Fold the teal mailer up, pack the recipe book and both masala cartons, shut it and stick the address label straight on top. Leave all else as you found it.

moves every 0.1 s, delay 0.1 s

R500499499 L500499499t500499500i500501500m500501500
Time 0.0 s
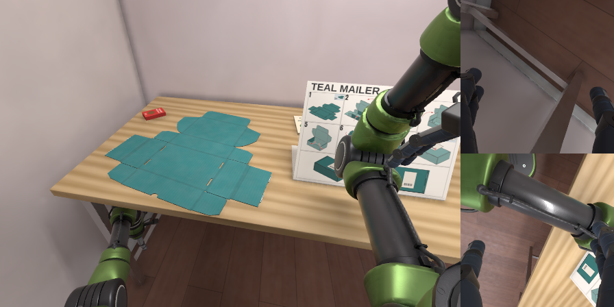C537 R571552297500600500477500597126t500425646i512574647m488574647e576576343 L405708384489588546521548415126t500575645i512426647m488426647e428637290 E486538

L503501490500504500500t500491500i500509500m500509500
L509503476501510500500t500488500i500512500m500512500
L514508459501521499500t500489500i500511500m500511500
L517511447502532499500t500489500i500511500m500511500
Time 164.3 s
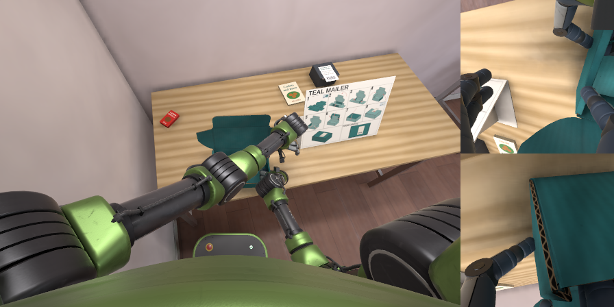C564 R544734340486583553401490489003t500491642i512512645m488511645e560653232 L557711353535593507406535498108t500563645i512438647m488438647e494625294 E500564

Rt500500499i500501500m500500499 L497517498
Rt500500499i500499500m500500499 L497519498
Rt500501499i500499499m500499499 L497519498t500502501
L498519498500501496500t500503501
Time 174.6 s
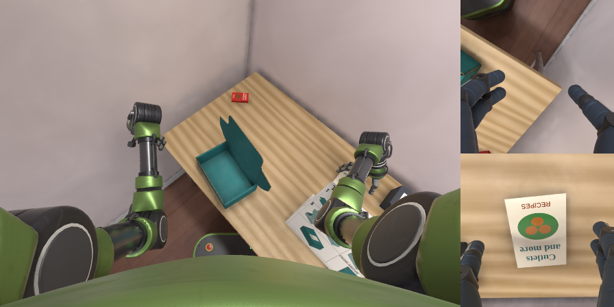C564 R635719324494600494429500570126t500424645i512574646m488574646e574649272 L419693357501600500406500535077t500547646i512453647m488454647e443652266 E500564

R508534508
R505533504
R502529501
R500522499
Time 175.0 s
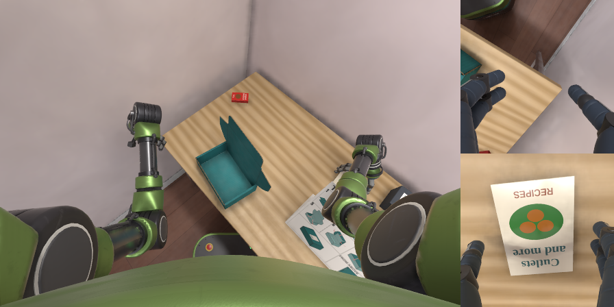C564 R638730327494600494429500570126t500424645i512574646m488574646e579645278 L418693357501600500406500535077t500547646i512453647m488454647e443652266 E500564

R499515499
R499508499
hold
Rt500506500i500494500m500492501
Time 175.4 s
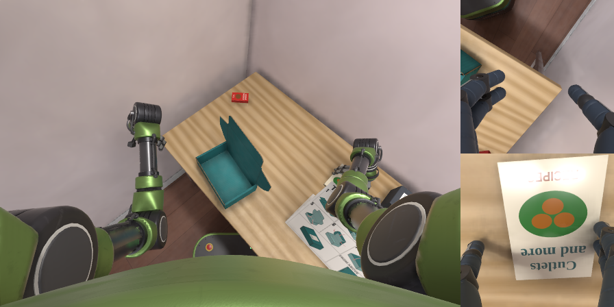C564 R639736328494600495429499570126t500424645i512575646m488577645e582644281 L419693357501600500406500535077t500547646i512453647m488454647e443652266 E500564

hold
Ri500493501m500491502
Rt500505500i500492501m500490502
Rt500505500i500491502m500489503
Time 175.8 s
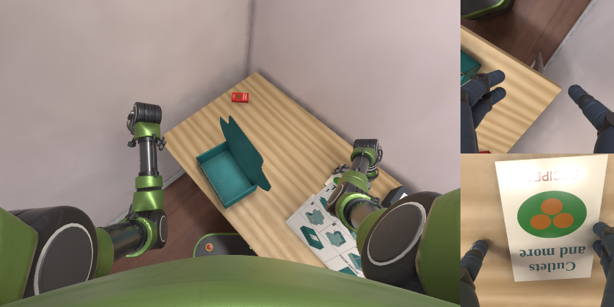C564 R638736328493600496428498570126t500430645i512573645m488575644e582644281 L419693357501600500406501535077t500547646i512453647m488454647e443652266 E500564

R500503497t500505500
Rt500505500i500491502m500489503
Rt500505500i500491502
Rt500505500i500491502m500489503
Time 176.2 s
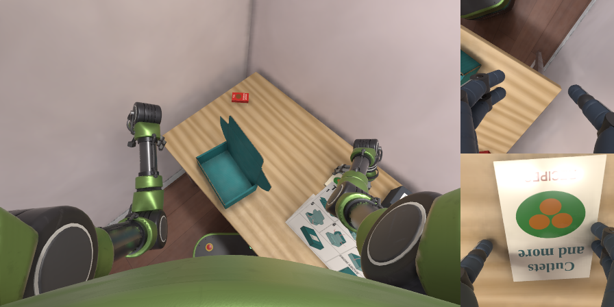C564 R638736328493600496428498570119t500436645i512571645m488573644e582644281 L419693357501600500406501535077t500547646i512453647m488454647e443652266 E500564

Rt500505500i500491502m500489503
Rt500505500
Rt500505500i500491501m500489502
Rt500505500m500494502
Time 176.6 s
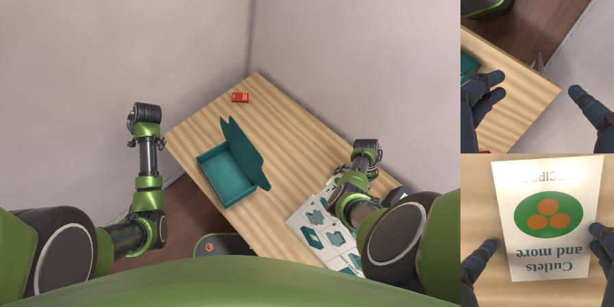C564 R639736328493600496428498570111t500442645i512568645m488571644e582644281 L419693357501600500406501535077t500547646i512453647m488454647e443652266 E500564

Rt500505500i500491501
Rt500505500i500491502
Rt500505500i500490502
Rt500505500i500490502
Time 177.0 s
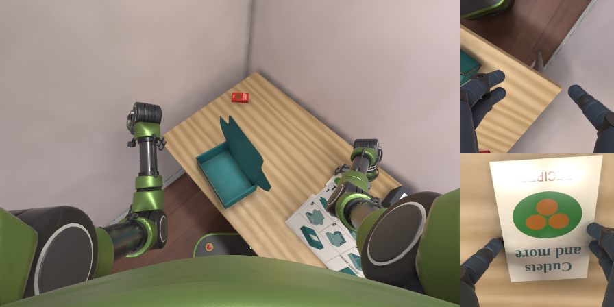C564 R639736328493600496429498570103t500448645i512566645m488571644e582644281 L419693357501600500406501535077t500547646i512453647m488454647e443652266 E500564

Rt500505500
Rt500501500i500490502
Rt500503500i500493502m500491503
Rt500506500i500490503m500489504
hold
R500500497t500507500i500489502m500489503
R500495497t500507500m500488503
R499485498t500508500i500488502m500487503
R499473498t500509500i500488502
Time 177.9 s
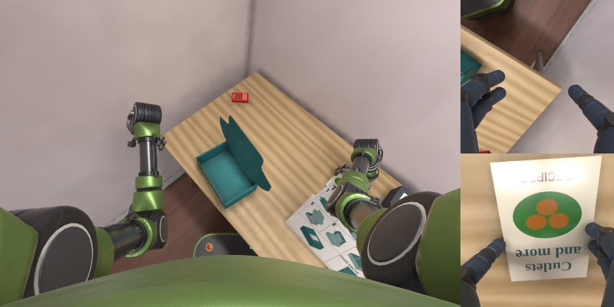C564 R639736328493600496429498570097t500452645i512564646m488569645e582644280 L419693357501600500406500535077t500547646i512453647m488454647e443652266 E500564

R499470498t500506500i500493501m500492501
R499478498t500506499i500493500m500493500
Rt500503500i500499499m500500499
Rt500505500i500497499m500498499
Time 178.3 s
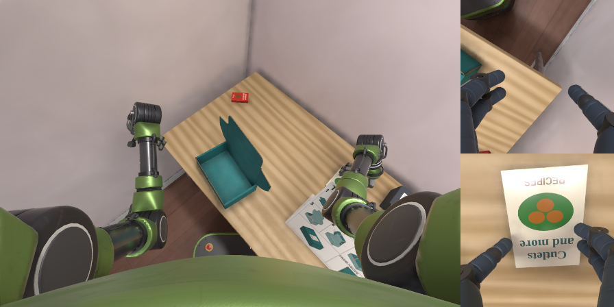C564 R638728327494600495429500570075t500461645i512551647m488556648e579646277 L418693357500600500406500535077t500547646i512453647m488454647e443652266 E500564

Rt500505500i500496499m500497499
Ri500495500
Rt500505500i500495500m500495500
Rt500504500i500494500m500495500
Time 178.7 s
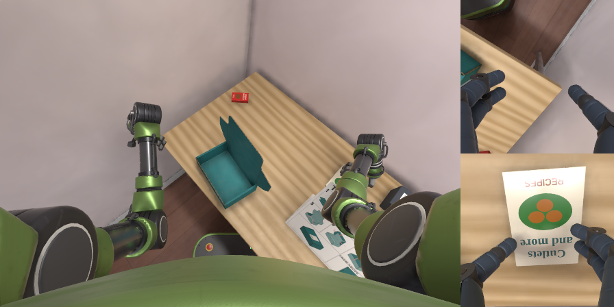C564 R638727327494600494429500570066t500467645i512547646m488553646e579646277 L418693357501600500406500535077t500547646i512453647m488454647e443652266 E500564

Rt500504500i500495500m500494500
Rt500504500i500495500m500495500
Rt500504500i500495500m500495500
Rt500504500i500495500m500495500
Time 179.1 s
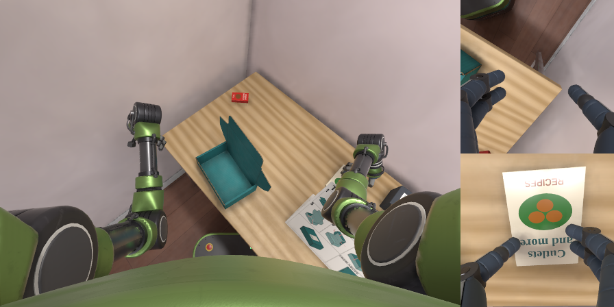C564 R638727327494600494429500570057t500471645i512542646m488548646e579646277 L418693357501600500406500535077t500547646i512453647m488454647e443652266 E500564

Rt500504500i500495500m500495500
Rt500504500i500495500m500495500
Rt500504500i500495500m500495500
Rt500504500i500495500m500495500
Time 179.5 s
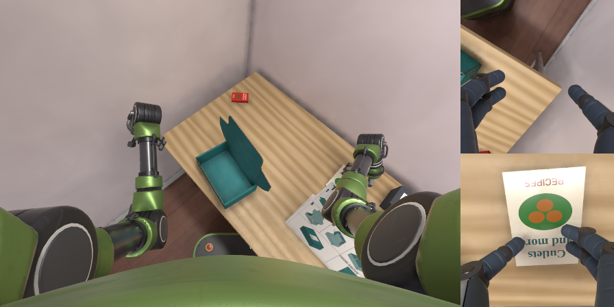C564 R638727327494600494429500570046t500476645i512536646m488542646e579646277 L418693357501600500406500535077t500547646i512453647m488454647e443652266 E500564

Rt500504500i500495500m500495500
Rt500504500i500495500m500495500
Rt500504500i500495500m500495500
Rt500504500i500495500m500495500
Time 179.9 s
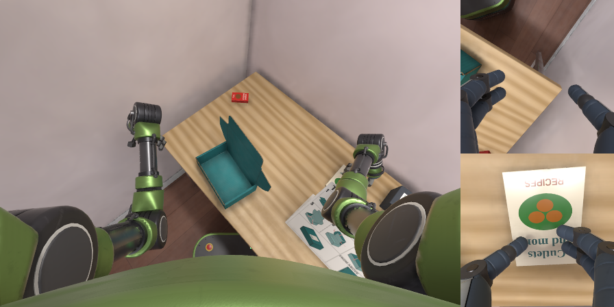C564 R638727327494600494429500570036t500481645i512531646m488537646e579646277 L418693357501600500406500535077t500547646i512453647m488454647e443652266 E500564

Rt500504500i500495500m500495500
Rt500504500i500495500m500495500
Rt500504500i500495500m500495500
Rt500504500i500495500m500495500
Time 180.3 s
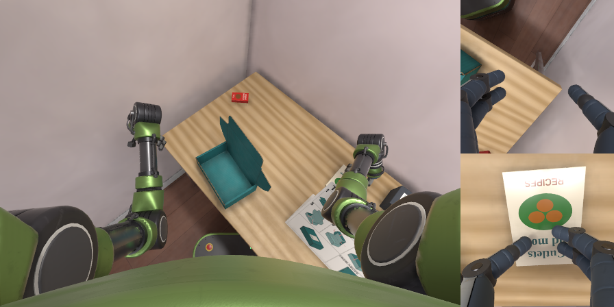C564 R638727327494600494429500570026t500485645i512525646m488531647e579646277 L418693357501600500406500535077t500547646i512453647m488454647e443652266 E500564

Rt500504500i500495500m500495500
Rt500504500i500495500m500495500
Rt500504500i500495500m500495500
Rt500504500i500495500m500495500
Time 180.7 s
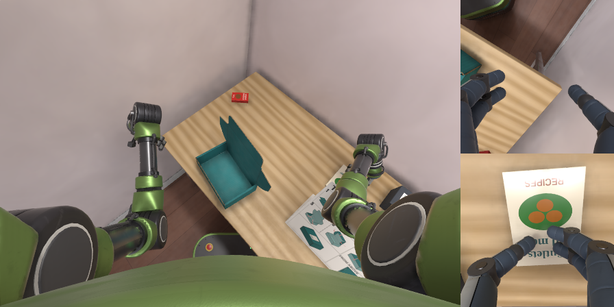C564 R638727327494600494429500570016t500490645i512520646m488526647e579646277 L418693357501600500406500535077t500547646i512453647m488454647e443652266 E500564

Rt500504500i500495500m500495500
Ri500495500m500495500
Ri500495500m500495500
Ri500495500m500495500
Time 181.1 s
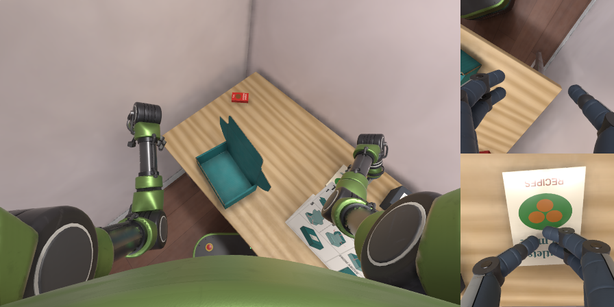C564 R638727327494600494429500570006t500494645i512514647m488520646e579646277 L418693357501600500406500535077t500547646i512453647m488454647e443652266 E500564

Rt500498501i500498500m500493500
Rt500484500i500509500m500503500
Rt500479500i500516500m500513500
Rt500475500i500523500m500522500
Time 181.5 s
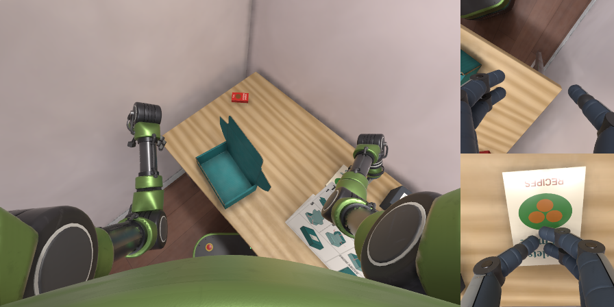C564 R638727327494600494429500570004t500492646i512512647m488515647e579646277 L418693357501600500406500535077t500547646i512453647m488454647e443652266 E500564

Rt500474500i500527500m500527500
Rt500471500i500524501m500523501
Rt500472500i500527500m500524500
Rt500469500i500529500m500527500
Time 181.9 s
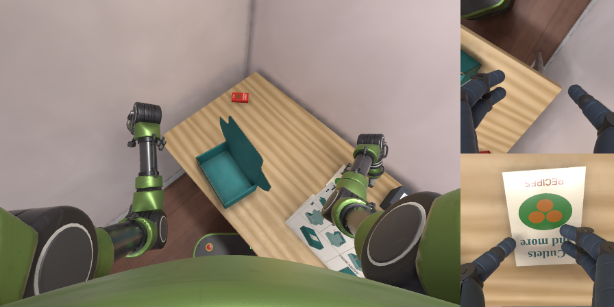C564 R638727327494600494429500570062t500460646i512539647m488541647e579646277 L418693357501600500406500535077t500547646i512453647m488454647e443652266 E500564

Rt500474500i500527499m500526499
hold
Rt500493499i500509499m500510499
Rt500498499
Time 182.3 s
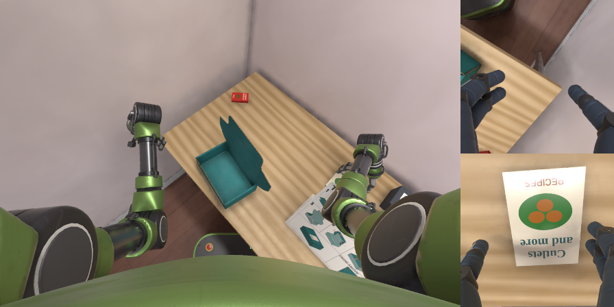C564 R638727327494600494429500570126t500427646i512571647m488570647e579646277 L418693357501600500406500535077t500547646i512453647m488454647e443652266 E500564

R498501499
R494505500501501499500
R491511500502502499500
R488516500502503499500
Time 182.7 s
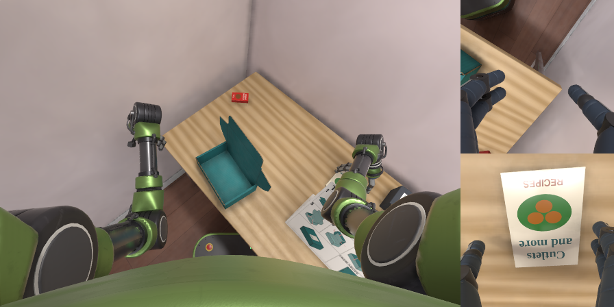C564 R637728328495600495429500570126t500425645i512574647m488574647e578646277 L418693357501600500406500535077t500547646i512453647m488454647e443652266 E500564

R489519500502503499500
R492519500
R496517500
R498513499
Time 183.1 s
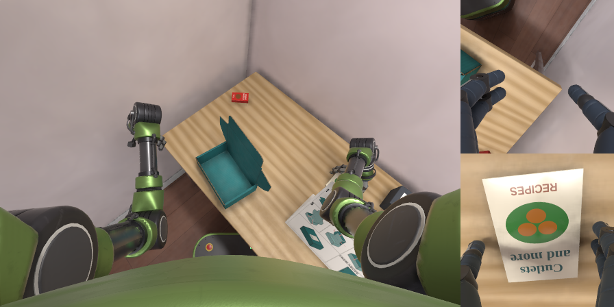C564 R634735328496600497431499573126t500425645i512574647m488574647e578646277 L419693357501600500406500535077t500547646i512453647m488454647e443652266 E500564

R499508499
R500504499
hold
hold
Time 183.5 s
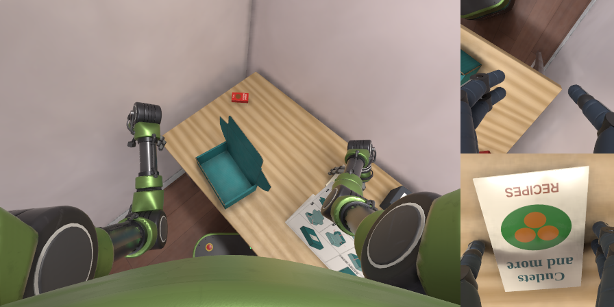C564 R634738328496600497431499573126t500425645i512574647m488574647e578645278 L418693357501600500406500535077t500547646i512453647m488454647e443652266 E500564

hold
Rt500506500i500495500m500495500
hold
Rm500495500
R499499499t500506500i500496500m500496500
Rt500506500i500496500m500495500
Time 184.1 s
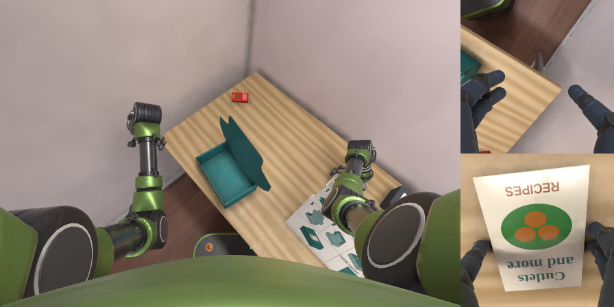C564 R634738328496600497431499573121t500431645i512568647m488570647e579645279 L418693357501600500406500535077t500547646i512453647m488454647e443652266 E500564

Rt500506500i500496500m500495500
Rt500506500i500496500m500495500
Rt500506500i500496499m500495500
Rt500501500i500496499m500495500
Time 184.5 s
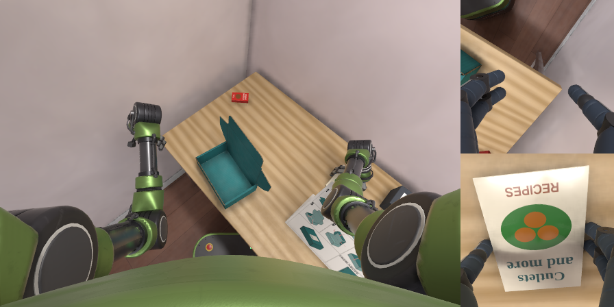C564 R634738328496600497431499573109t500438645i512563647m488565647e578645279 L419693357501600500406500535077t500547646i512453647m488454647e443652266 E500564

Ri500501500m500495500
Rt500504501i500498501m500498501
Rt500512502i500493502m500494502
Rt500519502i500487502m500489502
Rt500520501i500485502m500486502
Rt500518501
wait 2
R499497499
R499493499
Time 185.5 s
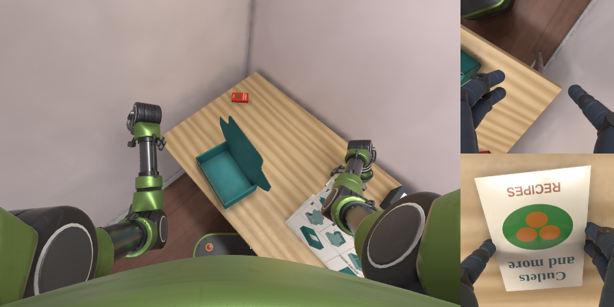C564 R634737328496600497431499573104t500441645i512563647m488563647e578645279 L419693357501600500406500535077t500547646i512453647m488454647e443652266 E500564

R500487500
R500481500
R500475499
R499472499
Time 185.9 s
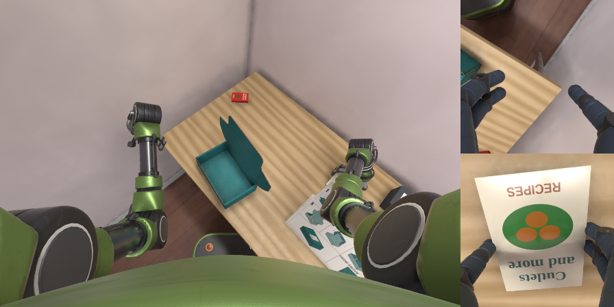C564 R634734328496600497431499573104t500441646i512563647m488563647e577646277 L418693357500600500406500535077t500547646i512453647m488454647e443652266 E500564

R499478498
R499487499
hold
hold
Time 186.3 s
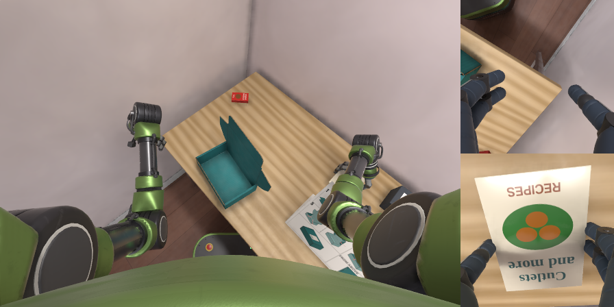C564 R634727328496600497431499573104t500441646i512563647m488563647e576648275 L419693357501600500406500535077t500547646i512453647m488454647e443652266 E500564

hold
R492484500501498499500
R484469502502495499500
R471456504504491498500
